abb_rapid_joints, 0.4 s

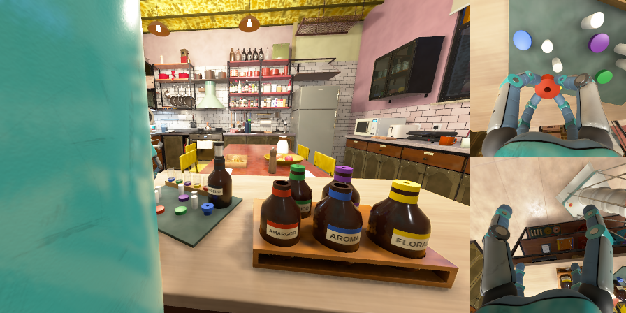R joints 81 87 -49 133 116 -99 -21, 306 -297 304, 0 0 -100, 0 100 0, 126, tips 0 -73 123, 72 0 123, 0 72 123, -72 0 123. L joints 61 130 -110 100 -62 48 -34, 128 702 107, 0 1 -100, 100 0 0, 31, tips 0 22 122, 22 0 121, 0 -23 122, -23 0 122. Torso joints 448. Base. Head 59 12. Camera 124 80 295, 51 84 -20, 86 -52 0
T_ROB_R: MoveAbsJ [80.5,86.9,-48.9,132.7,116.3,-99.0,-21.5], vmax, fine, tool0;
T_ROB_R: g_MoveTo 126.1;
T_ROB_R: Set_thumb [0.0,-72.6,123.2];
T_ROB_R: Set_index [72.4,0.0,123.3];
T_ROB_R: Set_middle [0.0,72.4,123.3];
T_ROB_R: Set_ring [-72.4,0.0,123.3];
T_ROB_L: MoveAbsJ [60.8,130.2,-110.2,99.5,-61.9,48.2,-34.1], vmax, fine, tool0;
T_ROB_L: g_MoveTo 31.3;
T_ROB_L: Set_thumb [0.0,21.8,121.8];
T_ROB_L: Set_index [22.3,0.0,121.4];
T_ROB_L: Set_middle [0.0,-22.9,121.8];
T_ROB_L: Set_ring [-22.5,0.0,121.7];
Set_torso [447.5];
Set_base [0.0,0.0,0.0];
Set_head [58.9,11.6];

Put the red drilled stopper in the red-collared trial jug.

T_ROB_R: MoveAbsJ [80.5,87.0,-48.9,132.7,116.3,-98.9,-21.5], vmax, fine, tool0;
T_ROB_R: Set_thumb [0.0,-72.5,123.2];
T_ROB_R: Set_index [72.3,0.0,123.3];
T_ROB_R: Set_middle [0.0,72.3,123.3];
T_ROB_R: Set_ring [-72.3,0.0,123.3];
T_ROB_L: MoveAbsJ [56.7,134.0,-93.8,116.5,-70.5,53.9,-12.8], vmax, fine, tool0;
T_ROB_L: g_MoveTo 16.2;
T_ROB_L: Set_thumb [0.0,-0.1,109.7];
T_ROB_L: Set_index [-7.5,0.0,103.7];
T_ROB_L: Set_middle [0.0,8.7,102.1];
T_ROB_L: Set_ring [8.2,0.0,103.0];
Set_base [-0.1,0.0,0.0];
